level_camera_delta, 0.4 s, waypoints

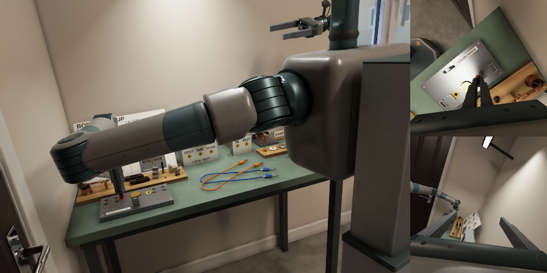R 319 -16 1249, -99 7 -14, -15 -28 95, 128. L -374 485 914, 0 100 0, -98 0 20, 8. Base. Camera 546, -3 32 95, 99 10 0

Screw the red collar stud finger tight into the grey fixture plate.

R500500499500500500500 L500502500500500500492 B500500500
